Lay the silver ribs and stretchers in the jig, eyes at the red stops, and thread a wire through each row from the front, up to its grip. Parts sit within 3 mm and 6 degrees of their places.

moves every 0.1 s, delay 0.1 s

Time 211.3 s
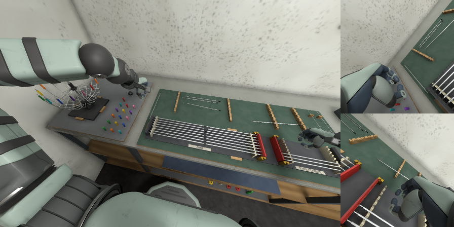C552 R640618301480598492534515593003t514528590i515550592m506536562r492534555e626567218 L471588345501600501479501402002t514471591i515449592m505463562r492466555e412521282 E512552

R463499534501500499500
R463498534
R463498535e492483534
R463499535502500500500
R463499535
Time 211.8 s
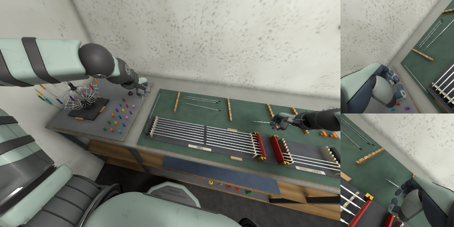C552 R620617321481598492534514593003t514528590i515550592m506536562r492534555e623555234 L471588345501600501479501402002t514471591i515449592m505463562r492466555e412521282 E512552

R464498535501500499500
R464499535
R464499535501500499500
R464498535
R464499535
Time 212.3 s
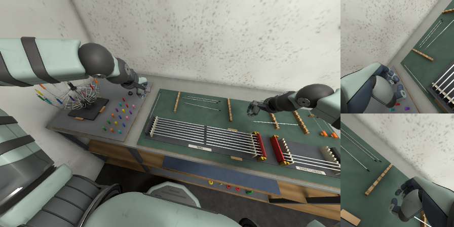C552 R602617339482598494534512593003t514528590i515550592m506536562r492534555e614548256 L471588345501600501479501402002t514471591i515449592m505463562r492466555e412521282 E512552

R464499535501500499500e470501540
R464499535
R464499535501500499500
R465499535
R465499535501500499500
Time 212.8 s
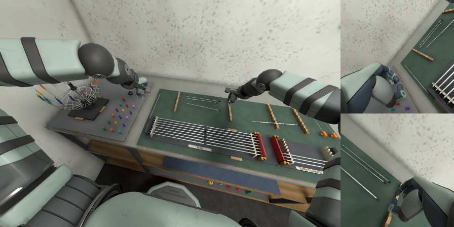C552 R580618361484598495534511593003t514528590i515550592m506536562r492534555e597547276 L471588345501600501479501402002t514471591i515449592m505463562r492466555e412521282 E512552

R465499535
R466500535501500499500
R468503533
R475509525501500499500
R484515516
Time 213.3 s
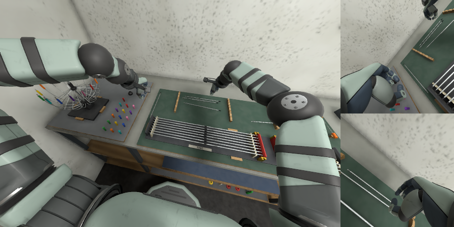C552 R561618381485599495534510594003t514528590i515550592m506536562r492534555e570554292 L471588345501600501479501402002t514471591i515449592m505463562r492466555e413521281 E512552

R493515508
R499511501
R502505498
hold
hold
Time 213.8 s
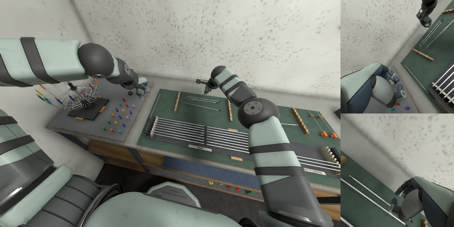C552 R556625386485599496534509594003t514528590i515550592m506536562r492534555e560563295 L471588345501600501479501402002t514471591i515449592m505463562r492466555e413521281 E512552

hold
hold
hold
R502500496
hold
hold
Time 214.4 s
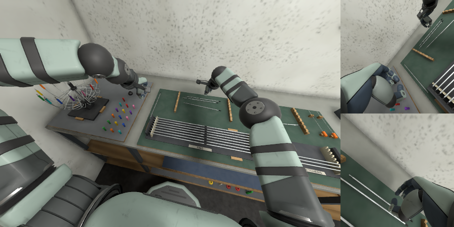C552 R557625385485599496534509594003t514528590i515550592m506536562r492534555e561562295 L471588345501600501479501402002t514471591i515449592m505463562r492466555e413521281 E512552

hold
hold
R500503498
R500508498
R499514498
R499519498
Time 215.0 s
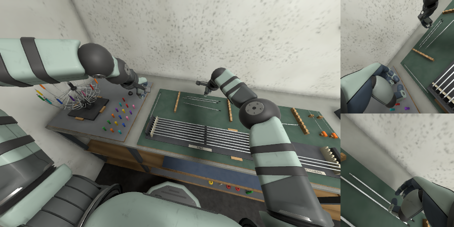C552 R556628385485599496534509594003t514528590i515550592m506536562r492534555e561563295 L471588345501600501479501402002t514471591i515449592m505463562r492466555e413521281 E512552

R499519498500500499500
R499516498
R500511498
R501507498
R501503498
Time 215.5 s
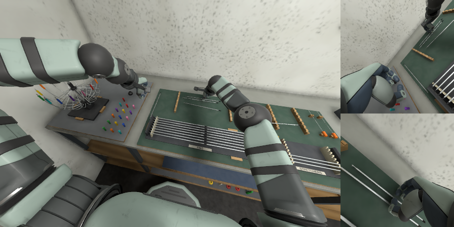C552 R556637385486599496534509594003t514528590i515550592m506536562r492534555e560569296 L471588345501600501479501402002t514471591i515449592m505463562r492466555e413521281 E512552

hold
hold
Rt500502500i500498500
Rt501505500i501494500
hold
Ri501494499
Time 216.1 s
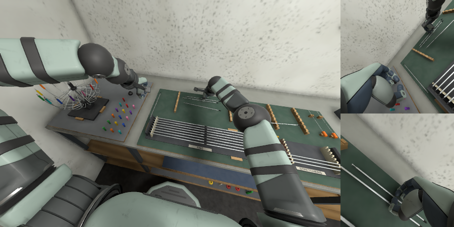C552 R556637386486599496534509594000t514531590i515547592m506536562r492534555e560569296 L471588345501600501479501402002t514471591i515449592m505463562r492466555e413521281 E512552

Rt500503500
Rt500503500
Rt500500499
Rm500500499r500500499
Rm500500498r500500498
R500499498t500501499i500498499
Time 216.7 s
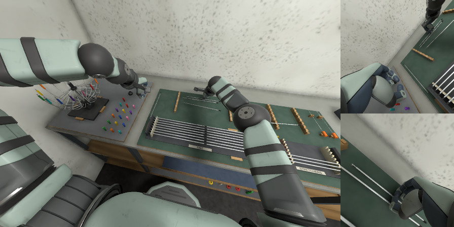C552 R556637386486599496534509594000t515532590i516544592m506536562r492534555e560569296 L471588345501600501479501402002t514471591i515449592m505463562r492466555e413521282 E512552

R500496498
R501492498
R501486498499500501500m500500499
R501481498
R501475498498500500500
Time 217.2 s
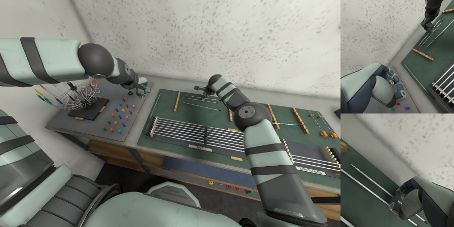C552 R556634386486599495534510594000t515532590i516544592m506536560r492534553e559568296 L471588345501600501479501402002t514471591i515449592m505463562r492466555e413521281 E512552

R503471495497500500500
R510470488497500501500
R520476479
R528486472499500501500
R532495467
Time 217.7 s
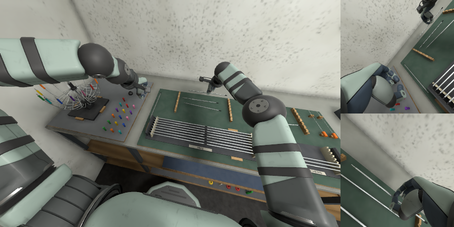C552 R560620381485598491534514593000t515532590i516544592m506536559r492534553e565557294 L471588345502600501479501402002t514471591i515449592m505463562r492466555e413521281 E512552

R533499465
R532500464
R532500465
R533500466
R533500466
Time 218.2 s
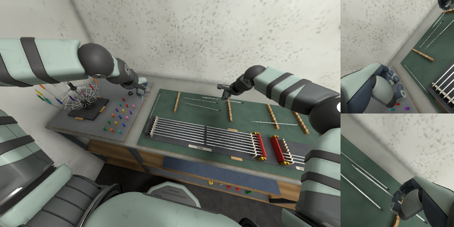C552 R578619364485598491534514593000t515532590i516544592m506536559r492534553e592548280 L471588345501600501479501402002t514471591i515449592m505463562r492466555e412521282 E512552

R533500466
R533500467
R533500467
R532500467
R533500467e524509466
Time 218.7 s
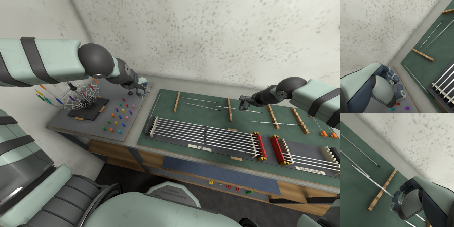C552 R597619346485598491534514593000t515532590i516544592m506536559r492534553e609547262 L471588345501600501479501402002t514471591i515449592m505463562r492466555e412521282 E512552

R533500467
R533500467
R532499467
R532499467
R533500467500500500500
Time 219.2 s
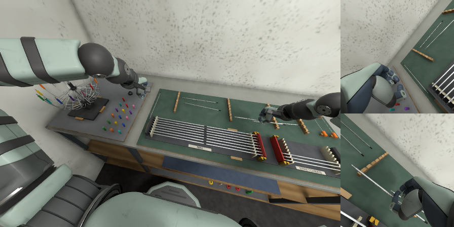C552 R615619327484598490534514593000t515532590i516544592m506536559r492534553e620552243 L471588345501600501479501402002t514471591i515449592m505463562r492466555e412521282 E512552

R533500467
R533500468
R533500468
R533499467
R533499467
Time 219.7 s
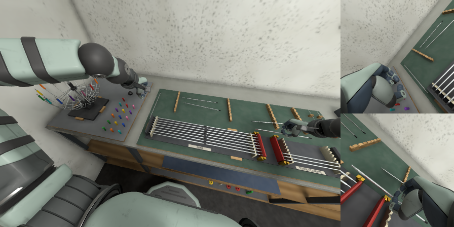C552 R634620309484598491534514593000t515532590i516544592m506536559r492534553e625561225 L471588345501600501479501402002t514471591i515449592m505463562r492466555e412521282 E512552

R532499469
R531499470
R526499475
R520499480
R513499486
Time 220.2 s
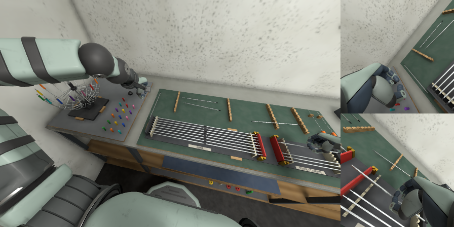C552 R651620293483598491534514593000t515532590i516544592m506536559r492534553e626571215 L471588345501600501479501402002t514471591i515449592m505463562r492466555e412521282 E512552

R507499491
R503499495
R500498498500500499500
hold
R499499500
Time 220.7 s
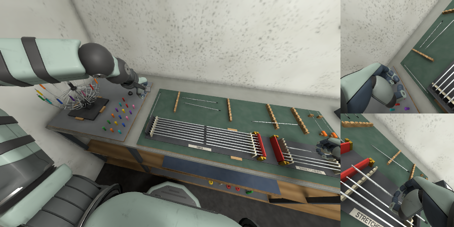C552 R655620288484598491534515593000t515532590i516544592m506536559r492534553e626573214 L471588345501600501479501402002t514471591i515449592m505463562r492466555e412521282 E512552

hold
hold
R499500499
R499503500500500501500
R499507500
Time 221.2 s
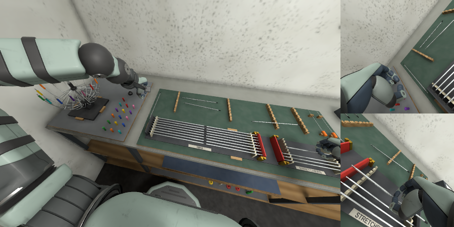C552 R656620289484598491534514593000t515532590i516544592m506536559r492534553e626573214 L471588345501600501479501402002t514471591i515449592m505463562r492466555e412521282 E512552

R499510500501499501500
R499511499501499502500
R499510499
R499508500
R498507500
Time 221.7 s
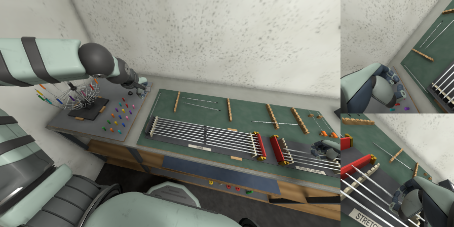C552 R656626289482598491533515593000t515532590i516544592m506536559r492534553e626574214 L471588345501600501479501402002t514471591i515449592m505463562r492466555e412521282 E512552

R499506499
R499505499
hold
hold
Rt500501500i500499500
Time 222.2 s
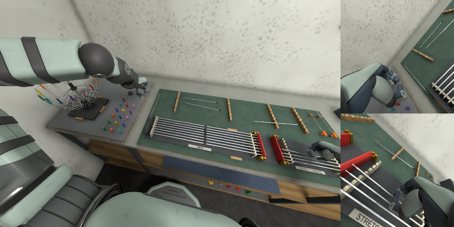C552 R656629289482598491533515593000t514532590i516544592m506536559r492534553e626575214 L471588345501600501479501402002t514471591i515449592m505463562r492466555e412521282 E512552

Rt501500500i500501500
Rt500499500
Ri500502500
Rt500498500
Rt500496500i499504500
Rt500496500
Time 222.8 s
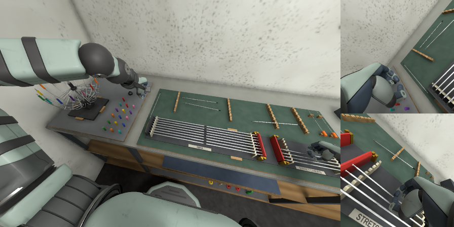C552 R656629289482598491533515593000t514531590i516545592m506536559r492534553e626575214 L471588345501600501479501402002t514471591i515449592m505463562r492466555e412521282 E512552

Ri499505500m500500501r500500501
Rt500500501m500500502r500500502
hold
Rm500500502
Rt500501500
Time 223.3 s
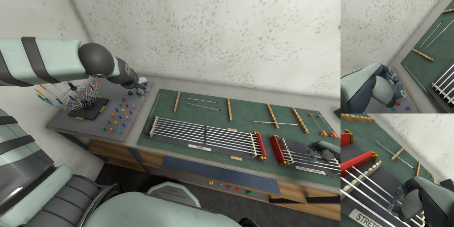C552 R656629289482598491533515593003t515528591i515551592m506536562r492534555e626575213 L471588345501600501479501402002t514471591i515449592m505463562r492466555e412521282 E512552

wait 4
R497499500
R497498501
R498498500
hold
hold
R499498499
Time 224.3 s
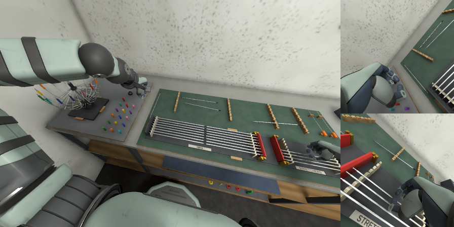C552 R655629289482598491533515593003t515529591i515551592m506536562r492534555e626575213 L471588345501600501479501402002t514471591i515449592m505463562r492466555e412521282 E512552

R499494499
R499489499
R497480501
R493473505
R481477515
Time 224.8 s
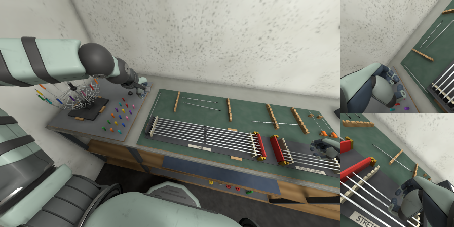C552 R654623290481598491533514593003t515529591i515551592m506536562r492534555e626573214 L471588345501600501479501402002t514471591i515449592m505463562r492466555e412521282 E512552

R468485525501500499500
R462493530
R461497532502500500500
R460499532e499486519
R461499531502500500500e498485522
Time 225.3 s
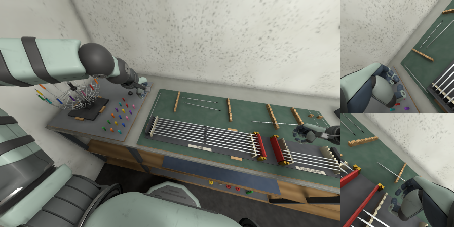C552 R639617304483598492533513594003t515529591i515551592m506536562r492534555e626565220 L471588345501600501479501402002t514471591i515449592m505463562r492466555e412521282 E512552

R461499532
R461499532502500500500
R460499532
R461498532502500499500
R462499532
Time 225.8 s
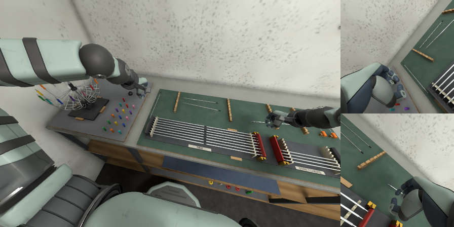C552 R618618322483598494533511594003t515529591i515551592m506536562r492534555e623555235 L471588345501600501479501402002t514471591i515449592m505463562r492466555e412521282 E512552

R462499532
R462498532502500500500
R462498532e480494537
R462499532502500499500e477496538
R463499532e474496538
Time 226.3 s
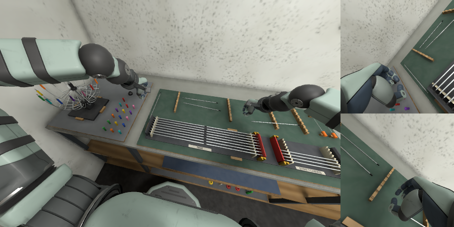C552 R595618343484599497533508594003t515529591i515551592m506536562r492534555e614548255 L471588345501600501479501402002t514471591i515449592m505463562r492466555e412521282 E512552

R463499532e471497537
R462499532502500499500e468500536
R462499533
R462499533
R462499532502500500500
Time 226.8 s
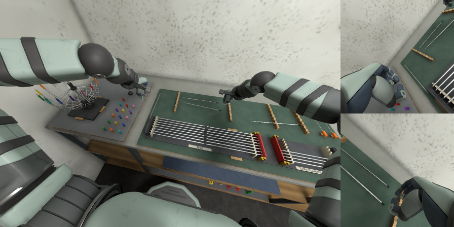C552 R574617362486599499533506594003t515529591i515551592m506536562r492534555e598546275 L471588345501600501479501402002t514471591i515449592m505463562r492466555e412521282 E512552

R463499532502500499500
R464500532
R465502530502500499500
R474509523
R484516514
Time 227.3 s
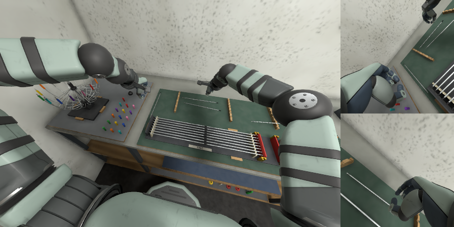C552 R556618378487599501533503594003t515529591i515551592m506536562r492534555e574551290 L471588345501600501479501402002t514471591i515449592m505463562r492466555e413521281 E512552

R493516506
R498511501
R501505499
R501501498
hold
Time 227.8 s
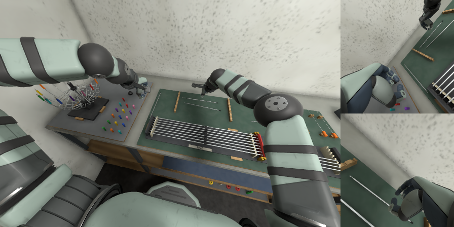C552 R551625382487599502533502594003t515529591i515551592m506536562r492534555e567557293 L471588345501600501479501402002t514471591i515449592m505463562r492466555e413521281 E512552

hold
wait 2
R502499498
R503499498
hold
hold
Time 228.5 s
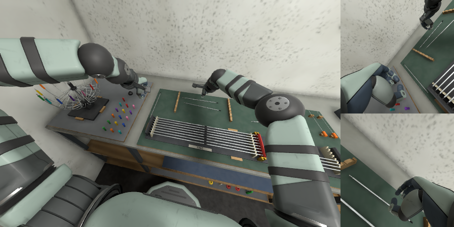C552 R552625382487599502533502594003t515529591i515551592m506536562r492534555e568556293 L471588345501600501479501402002t514471591i515449592m505463562r492466555e413521281 E512552

hold
R500503498
R500508499500501500500
R500515499
R499520499
R499519499
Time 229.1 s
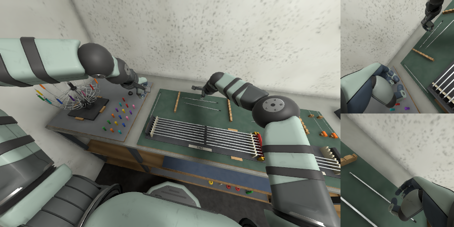C552 R551630382487599502534502594003t515529591i515551592m506536562r492534555e568559294 L471588345501600501479501402002t514471591i515449592m505463562r492466555e413521281 E512552

R500515499
R500511499
R500508499
R500504499
hold
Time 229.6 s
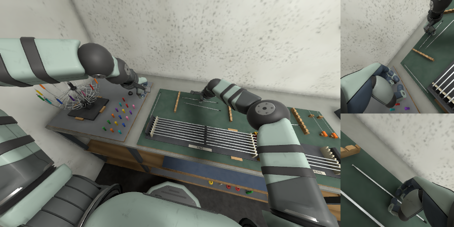C552 R551637382487599502534502594003t515529591i515551592m506536562r492534555e567564295 L471588345501600501479501402002t514471591i515449592m505463562r492466555e413521281 E512552

R501499498
Rt500501500i500498500
Rt500505500i501495500
Ri501495500
Ri501494500
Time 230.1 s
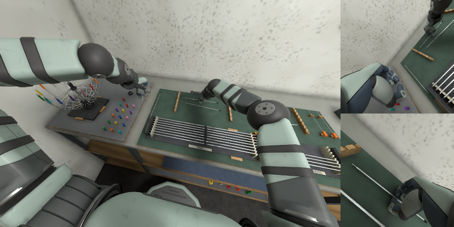C552 R551637382487599502534502594000t515531591i515548592m506536562r492534555e567564295 L471588345501600501479501402002t514471591i515449592m505463562r492466555e413521281 E512552

Rt500503500i500495499
Rt500503500
Rt500500499i500498499
Rm499500499r500500499
Rm499500498
Rt500502499r500500498
hold
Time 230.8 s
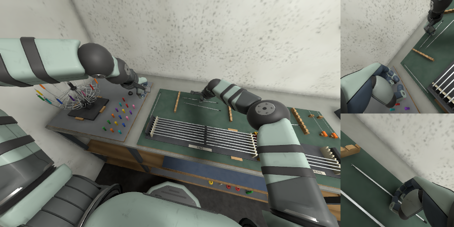C552 R551637382487599502534502594000t514532590i516544592m505536560r492534554e567564295 L471588345501600501479501402002t514471591i515449592m505463562r492466555e413521281 E512552

hold
R500496499
R500492499m500500499
R501487499499501500500
R501484499497500501500
R501477499495500501500
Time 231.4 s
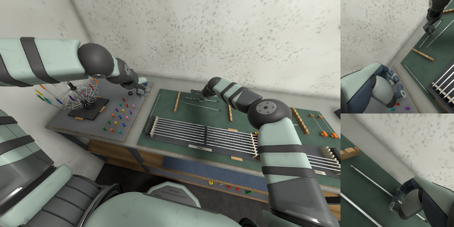C552 R551635382487599502534502594000t514533590i516544592m505536560r492534553e566562294 L471588345501600501479501402002t514471591i515449592m505463562r492466555e413521281 E512552

R503472498494500501500
R509470492494499501500
R517473484495499501500
R527483476497500501500e533483489
R534494470e547487484
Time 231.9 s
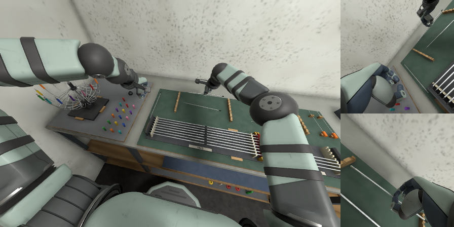C552 R555620379485599492533513593000t514533590i516544592m505536559r492534553e566554293 L471588345501600501479501402002t514471591i515449592m505463562r492466555e413521281 E512552

R537499467
R536500467
R535500468
R535500468
R535500468
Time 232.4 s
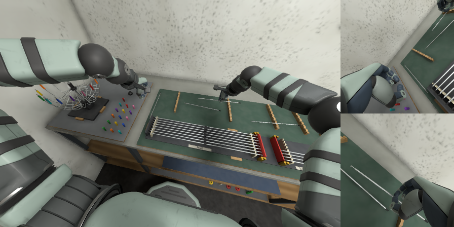C552 R574619363485598491534514593000t514533590i516544592m505536559r492534553e591548280 L471588345501600501479501402002t514471591i515449592m505463562r492466555e412521282 E512552

R535500468
R535500469
R535500469e528506470
R535500469
R536500469
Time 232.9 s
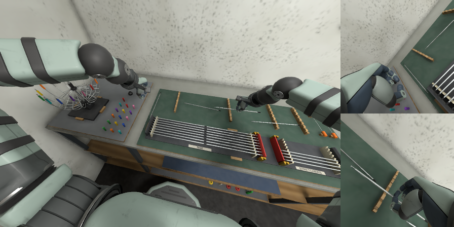C552 R592620348485598491534514593000t514533590i516544592m505536559r492534553e609548263 L471588345501600501479501402002t514471591i515449592m505463562r492466555e412521282 E512552

R535499469
R535499469
R535500469
R535500469
R535500469
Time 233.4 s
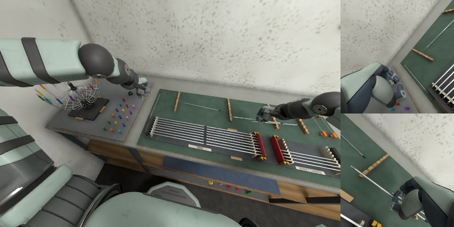C552 R612620331485598491534514593000t514533590i516544592m505536559r492534553e620552244 L471588345501600501479501402002t514471591i515449592m505463562r492466555e412521282 E512552

R535500469
R535499470
R535499470
R535499470
R535500469
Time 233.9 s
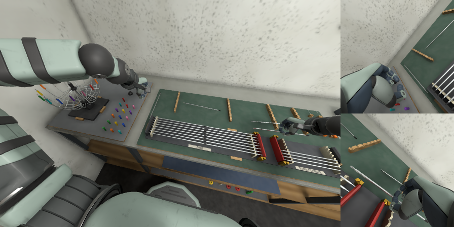C552 R631620314485598491534514593000t514533590i516544592m505536559r492534553e625560227 L471588345501600501479501402002t514471591i515449592m505463562r492466555e412521282 E512552

R535500470
R533500472
R527499476
R521499480
R514499487499500499500
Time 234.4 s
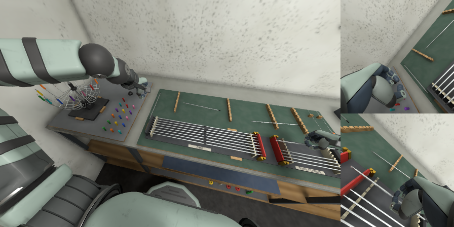C552 R652621296484598491534514593000t514533590i516544592m505536559r492534553e626568218 L471588345501600501479501402002t514471591i515449592m505463562r492466555e412521282 E512552

R508499492
R503498496
hold
hold
hold
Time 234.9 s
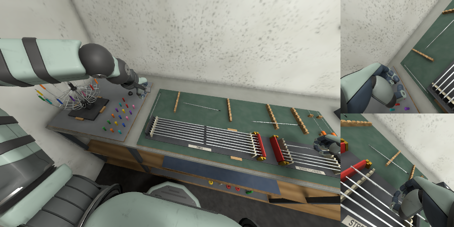C552 R656620292485598490534515593000t514533590i516544592m505536559r492534553e626569217 L471588345501600501479501402002t514471591i515449592m505463562r492466555e412521282 E512552

hold
hold
R497499500
hold
R498499500
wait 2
R499500499501500500500
R499502499501501501500
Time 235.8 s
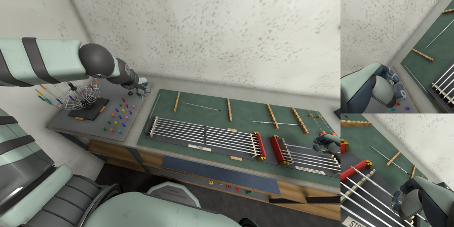C552 R656621293485598490534515593000t514533590i516544592m505536559r492534553e626569217 L471588345501600501479501402002t514471591i515449592m505463562r492466555e412521282 E512552

R500505498501501502500
R500508498501501503500
R500510499501500503500t501501500
R500510499501500502500
R499509499i501498498
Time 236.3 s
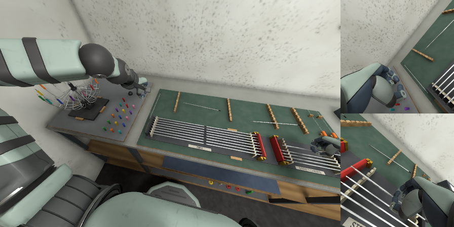C552 R656624292481598492534514593000t514533591i516544592m505536559r492534553e626570216 L471588345501600501479501402002t514471591i515449592m505463562r492466555e412521282 E512552

R499508499
R499506499
R499505499
hold
Ri500498500
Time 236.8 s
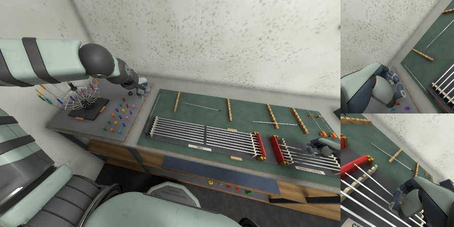C552 R657628293480598493534514593000t515532590i516544591m505536559r492534553e627571216 L471588345501600501479501402002t514471591i515449592m505463562r492466555e413521283 E512552

Rt500501500i500499500
Rt500500499i500501500
Rt500499500
Ri500502500
Rt500499500
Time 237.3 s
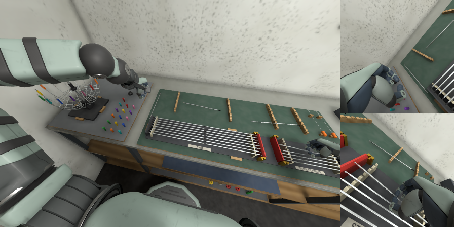C552 R656629292480598492534514593000t515531591i516545591m505536559r492534553e626572216 L471588345501600501479501402002t514471591i515449592m505463562r492466555e412521282 E512552

Rt500497500i500504500
Ri500503500
Ri499503500m500500501r500500501
Ri499502500m500500502r500500502
hold
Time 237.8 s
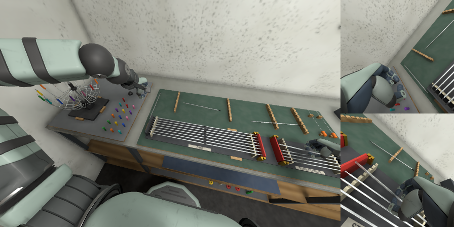C552 R656629292480598492534514593001t515529591i516549591m505536559r492534553e626572216 L471588345501600501479501402002t514471591i515449592m505463562r492466555e412521282 E512552

Rm500500502
hold
hold
hold
R499495499 L499501500500497500500
